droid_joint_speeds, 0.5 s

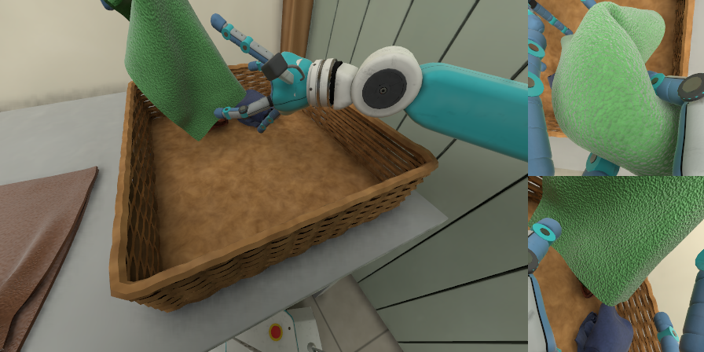R joints 30 31 -49 102 49 -18 70, 483 1 150, 51 84 -21, 86 -46 22, 113, tips 0 -63 123, 93 0 111, 0 63 124, -95 0 110. L joints 78 36 -51 74 93 -100 22, 515 122 274, -14 -23 -96, -85 53 0, 7, tips 0 34 122, 75 0 122, 0 14 118, -76 0 122. Torso joints 481. Base. Head -6 49. Camera 154 -8 292, 66 -7 -75, -10 -99 0

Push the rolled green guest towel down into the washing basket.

[0.13, -0.12, -0.09, -0.22, 0.08, 0.12, -0.05, 0.10, 0.000, 0.000, 0.000, 0.000, 0.000, 0.000, 0.000, 0.000, 0.000, 0.000, 0.000, 0.000, 0.01, 0.00, 0.00, 0.00, 0.00, -0.01, 0.00, 1.00, 0.000, 0.000, 0.000, 0.000, 0.000, 0.000, 0.000, 0.000, 0.000, 0.000, 0.000, 0.000, 0.000, 0.000, 0.000, 0.000, 0.00, 0.00]
